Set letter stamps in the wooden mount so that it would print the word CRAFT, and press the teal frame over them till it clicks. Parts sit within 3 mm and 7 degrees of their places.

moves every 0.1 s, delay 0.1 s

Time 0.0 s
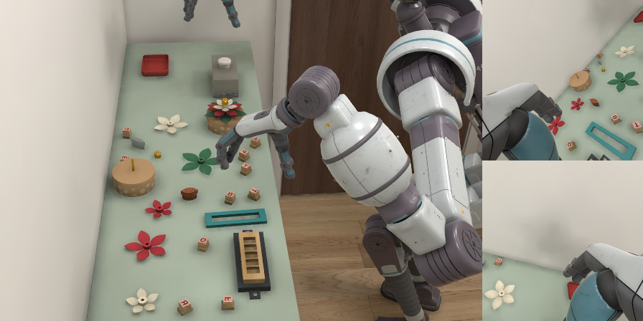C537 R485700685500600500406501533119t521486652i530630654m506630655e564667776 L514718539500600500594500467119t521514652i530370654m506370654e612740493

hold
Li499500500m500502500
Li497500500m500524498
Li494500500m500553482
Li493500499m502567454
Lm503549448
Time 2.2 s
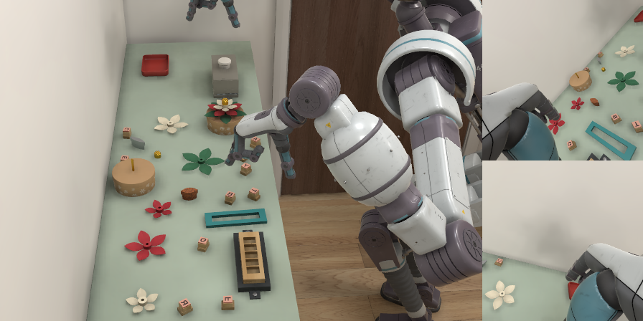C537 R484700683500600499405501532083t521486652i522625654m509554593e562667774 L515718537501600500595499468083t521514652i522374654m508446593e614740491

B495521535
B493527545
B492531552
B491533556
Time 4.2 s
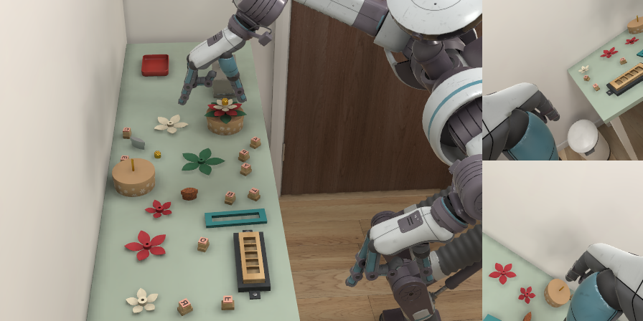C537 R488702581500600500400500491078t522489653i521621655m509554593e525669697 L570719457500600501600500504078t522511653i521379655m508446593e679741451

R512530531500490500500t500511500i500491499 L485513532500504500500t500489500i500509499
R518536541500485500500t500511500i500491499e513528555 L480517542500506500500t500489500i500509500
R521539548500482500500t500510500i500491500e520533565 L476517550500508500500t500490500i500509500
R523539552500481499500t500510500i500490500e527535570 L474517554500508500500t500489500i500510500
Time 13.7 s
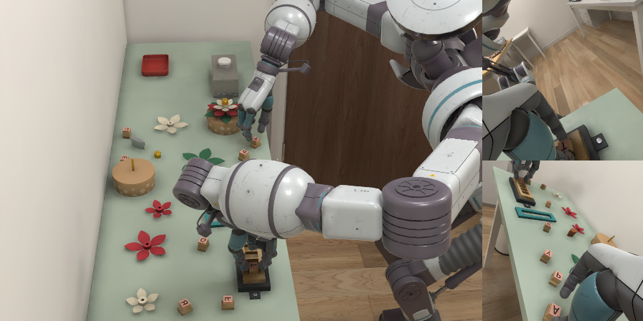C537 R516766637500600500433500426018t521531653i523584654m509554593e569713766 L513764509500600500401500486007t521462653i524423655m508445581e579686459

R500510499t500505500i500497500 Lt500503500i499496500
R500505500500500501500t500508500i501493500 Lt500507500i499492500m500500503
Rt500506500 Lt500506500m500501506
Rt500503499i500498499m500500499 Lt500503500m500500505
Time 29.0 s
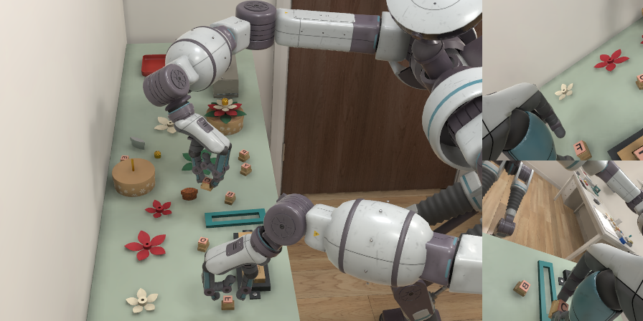C537 R489751562494598484593500464006t521538653i524575655m509555582e515702674 L499761484500600500600500504018t521468653i523415655m509445592e632699441

R538503449500478500500e499502443
R537506450500479500500e502503442
R533511456500481500500e504505446
R527515463500485500500e505507454
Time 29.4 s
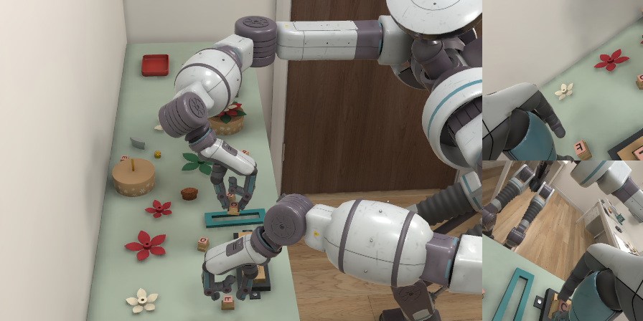C537 R503752543499598483600499490006t521538653i524575655m509555582e515703656 L499761484500600500600500504018t521468653i523415655m509445592e632700441

R518515475500489500500
R511511485500493500500
R505505493
hold
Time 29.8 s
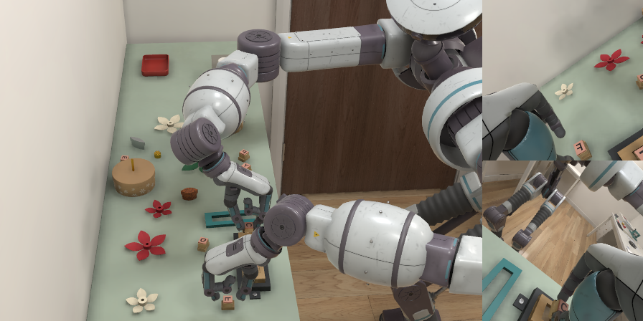C537 R510758533501599483600499505006t521538653i524575655m509555582e517706641 L499761484500600500600500504018t521468653i523415655m509445592e632700441

hold
hold
hold
R499503501500501498500
R499506502500502497500
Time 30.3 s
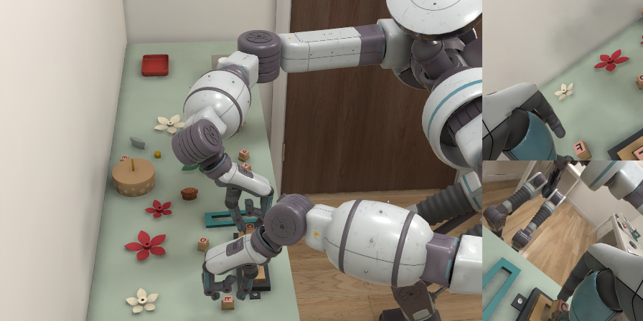C537 R511758533501598483600499505006t521538653i524575655m509555582e517707641 L499761484500600500600500504018t521468653i523415655m509445592e632700441

R498509502500501497500
R499510501
R500509500
R501507500
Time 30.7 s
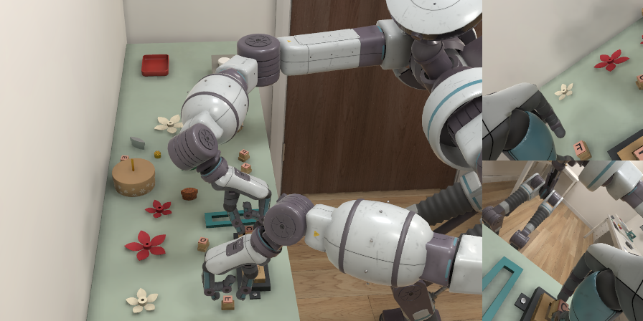C537 R510761534505598483600496503006t521538653i524575655m509555582e517709641 L499761484500600500600500504018t521468653i523415655m509445592e632700441

R500507500e500501500
R500507500e500501500
Re500500500
R500502500
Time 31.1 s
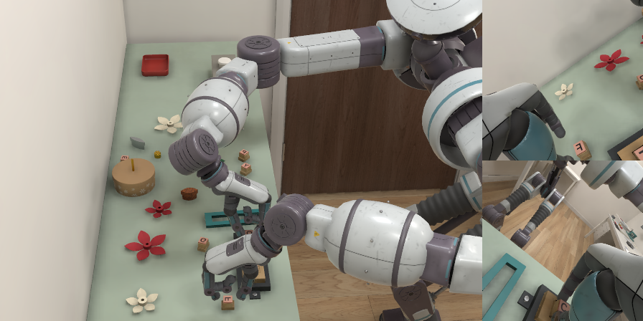C537 R510764534504598483600496503006t521539653i524575655m509555582e517710641 L499761484500600500600500504018t521468653i523415655m509445592e632700441

hold
hold
Rt501503499i500497499 L500503504
R500501500t500501500i500500501 L499507508500499500500
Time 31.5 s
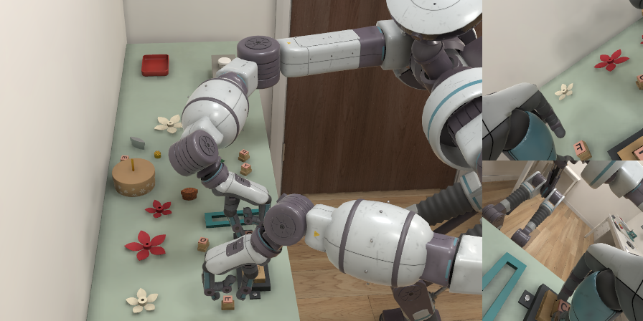C537 R510764534504598483600496503006t521539653i524575655m509555582e517710641 L499761484500600500600500504018t521468653i523415655m509445592e632700441

Rt500499500i500501500 L499512509
R500502500 L499515508
R500501500t500499500i500501499 L500515505
R500500500t500499500 L500513502t500499500i500502500
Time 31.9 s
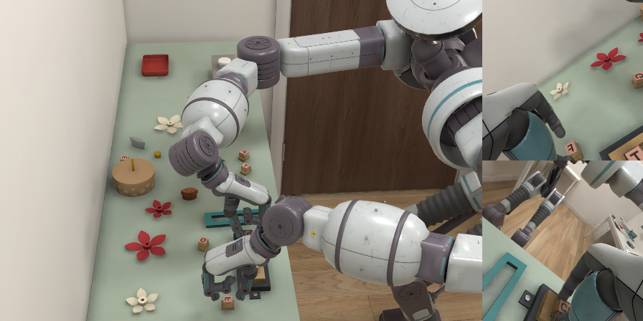C537 R510765534504598483600496503008t521537653i524576656m509555581e517711641 L499766487500600500600500505018t521468653i523415655m509445592e630699441

Rt500495500i499505500m500500501 L500509500500499500500t500495500i501505500
Rt500492500i499510499m500499505 L500505500t500492500i501505500
Rt500494500i499508500m500500506 L500502500t500496500i501505500
Rt500498500i499504500m500500505 Lt500496500i500505500
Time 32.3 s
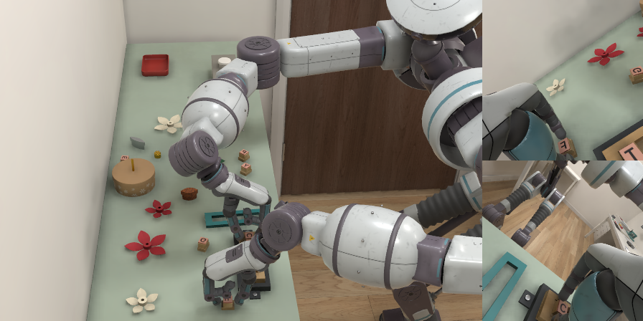C537 R510765534504598483600496503014t521533653i523581655m509554583e517711641 L499770488500600500600500506012t521464653i523419655m509445592e629699441

Rt500501500m500500506 Lt500496500i500505500
Rm500499504 Lt500498499i500502499
R500499500500501500500m500500503 L500499500t500494498i501505498m500500497
R500494501500502500500m500501502 L500495500m500501496
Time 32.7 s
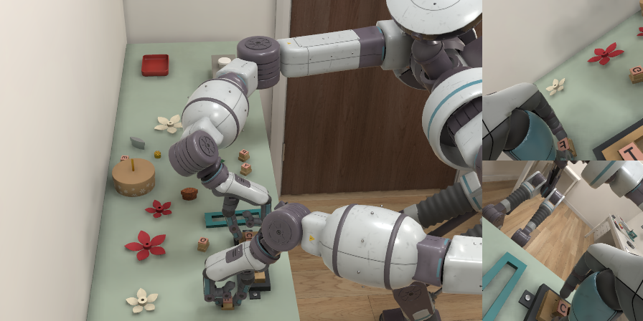C537 R510765534504598483600496503018t521531653i523585655m509553591e517711641 L499770488500600500600500506006t522461653i524423655m509445592e629699441

R499488502500504500500 L500488501
R498484505501509500500 L502478503m500500496
R497483509502516500500e496488524 L504470506m500500496
R496489514502524500500e495489538 L508471515500499500500m500500496
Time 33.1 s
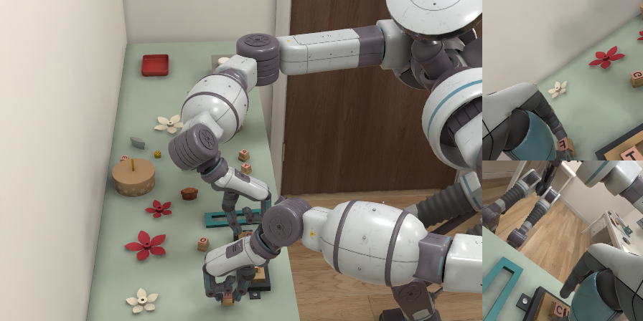C537 R510760535503599484600496494018t521531653i523585655m509555592e516708647 L499763488500600500600500506005t521460653i524424654m509446587e630698441

R495496518503531499500e495492547 L513477525t501496499m500500496
R493501521503535498500e496493550 L519488536500498500500
R492501521503538498500e499491554 L523496542500497500500m500499497
R492501521503538498500e501488551 L522500541500497499500
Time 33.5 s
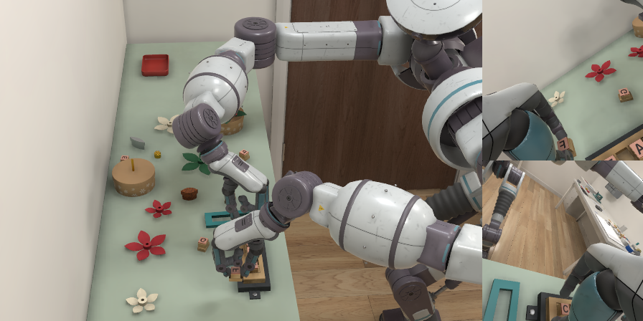C537 R507758543497599489587497451018t521531653i523585655m509555592e514703666 L505756500499600500600501508005t521460653i524424654m509445583e631697441

R493501521503538497500e504484550 L519502535500498499500
R492502521502538496500e506479546 L513506525
R492502520502537496500e508475542 L508507515
R493502518501533497500e509473535 L504506507
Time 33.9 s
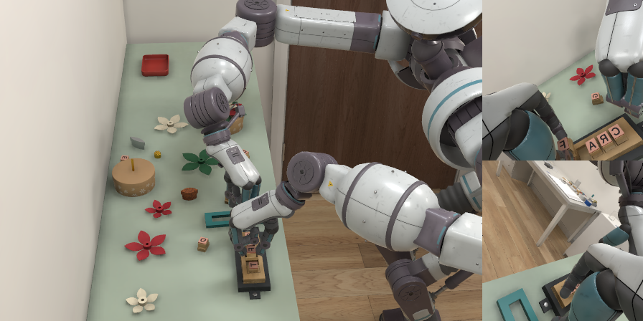C537 R504759550497600495554498416018t521531653i523585655m509555592e516697680 L512756512500600500599500511006t522460653i524424654m509445581e628695441

R494501515501527497500e508475526 Le498503500
R496500511500519498500
R498502507500512499500
R498501503500506500500
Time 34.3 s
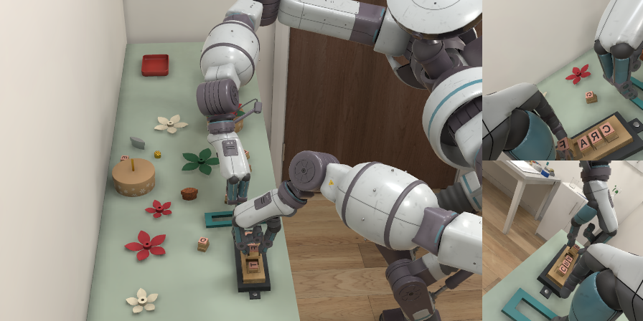C537 R502759557500600498515498401018t521531653i523585655m509555592e519686692 L513758514500600500599500511006t522460653i524424654m509445581e628696441

hold
L500500500500499500500
hold
hold
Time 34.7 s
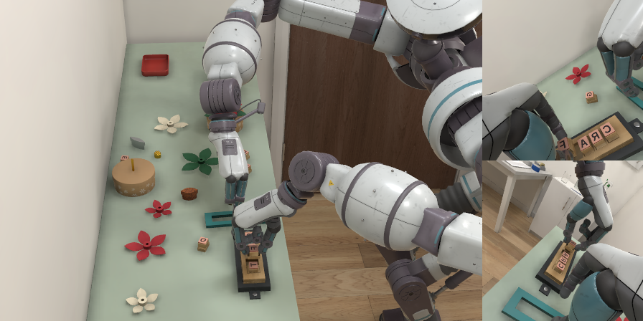C537 R502759558500600498512498401018t521531653i523585655m509555592e519686693 L513758514500600500599500512006t522460653i524424654m509445581e628696441

hold
Rt500496501i499506501
Rt500482503i499521502
Rt500466501i499534500
Rt501462498i500536497
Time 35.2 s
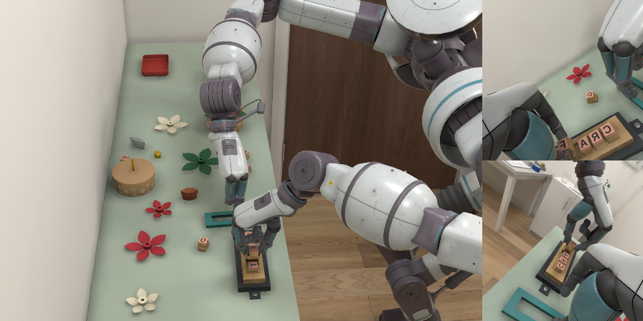C537 R502759558500600498512498401035t521521655i521599657m509555592e519686693 L513758514500600500599500512006t522460653i524424654m509445581e628696441

Rt500472496i500524496
Rt500485497
hold
hold
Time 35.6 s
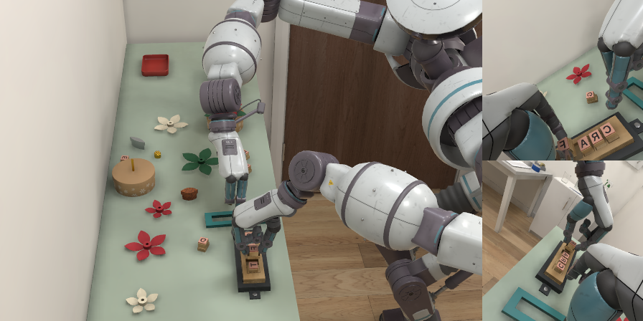C537 R502759558500600498512498401083t521488652i521628653m509555592e519686693 L513758514500600500599500512006t522460653i524424654m509445581e628696441

R500501500t500503501i500498501 L499502501
R500503500t500507502i500495501 L499504502500499500500
R500505500t500510501i500492501 L499508501500498500500
R500507500t500511500i500490500 L499511501
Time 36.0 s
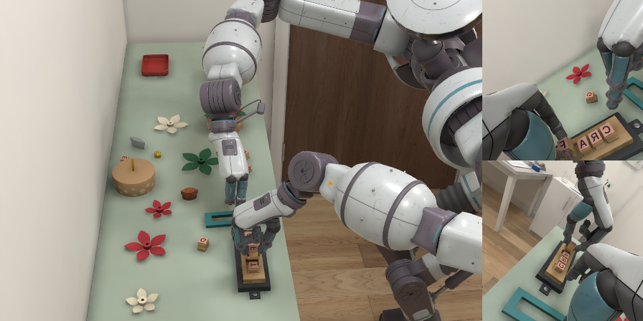C537 R502760558500600498512498401077t521491653i522623655m509555592e519687692 L513759514500600500599500513006t522460653i524424654m509445581e627695442

R500508500t500510500i500490500 L500511500
R500509500t500510500i500490500 L500509500
R500508500t500510500i500490500 L500507500
R500507500t500510499i500489495e500500500 L500505500
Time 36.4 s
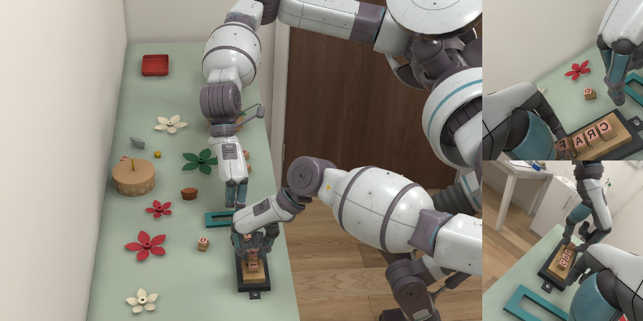C537 R502763558500600498512498401058t521504653i522610655m509555592e519689692 L513763514500600500599500513006t522460653i524424654m509445581e626695442

Rt501510493i501489489 L500503500
Rt501511487i500495493
Rt501505493i501497492
Rt500499499
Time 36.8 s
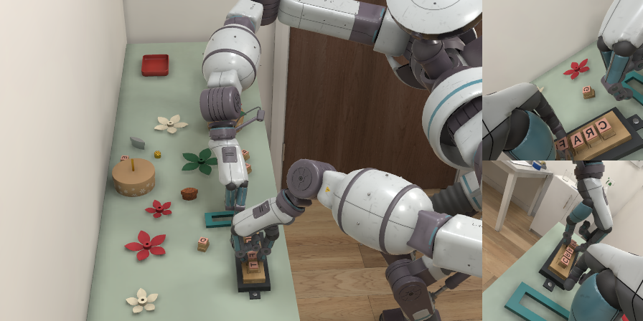C537 R502765558500600498512498401039t522517647i522598646m509555592e519688692 L512764514500600500599500513005t522460652i524423654m509445581e626695442

Rt501501497
Rt501504495i500499502
R500502500t500501497i500500499 Lt501498500i500503500
R501507501t499500498i500500499 L500501500t500499500i500501500
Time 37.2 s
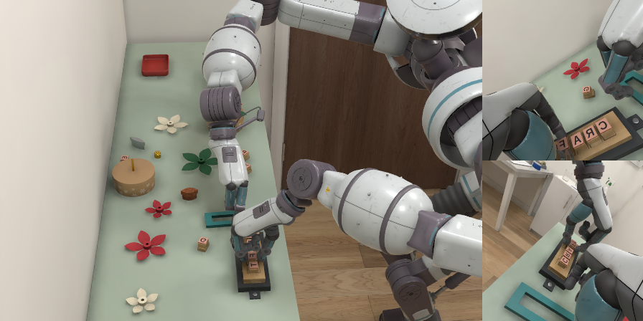C537 R502765558500600498512498401034t524521641i523596643m509555592e519688692 L512764514500600500599500513005t522460652i524423654m509445581e626695442

R502513502 Lt500501500i500499500
R501519503t500500499 L500502500
R500522502e499509501 Lt500501500i500499500
R500522501e498511498 L500500500t500501500i500499500
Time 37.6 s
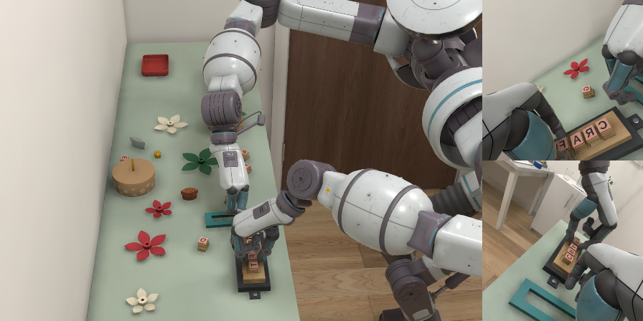C537 R502770558500600498512498401035t523520640i523596641m509555592e519691692 L512765514500600500599500513007t522461653i524422655m509445581e626695442

R500518500t501503495i501497495e498509497 Lt500504500i499495500
R500514500t501506493i501494493e499507499
R500507500t501509495i502491495e500503501 Lt500504500m500501504
R500504500t501510498i502490498e500503501 Lt500503500i500498500m500502505
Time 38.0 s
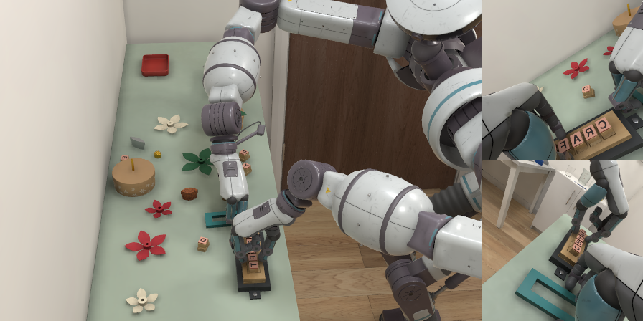C537 R502777559500600498512498401030t523523635i524593637m509555592e518694692 L513765515500600500599500513012t521464653i523418655m509445581e626696442

Rt500501502i500499500e500502501 Lt500503500m500502506
R500502500500500499500t500499502i500498499m500500499 Li500499500m500502505
Rt500501501i500496498m500499496 Lm500501504
Rt501502501i501494498 Lm500500503
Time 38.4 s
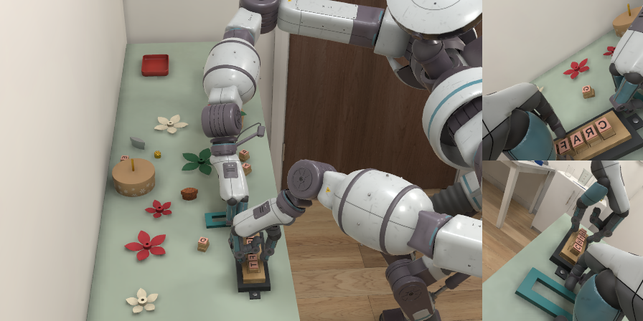C537 R502777558500600498512498401026t523526635i525590636m509555592e518695692 L513765514500600500599500513015t521467653i523416655m509447588e626695442

R500500500m500500496 L500498500
R500494500t501505497i501492498m500500496 L500493499m500499502
R501485500m500500496 L503486496
R501471498499497500500t501507497m500500496e502487502 L508476491m499499502
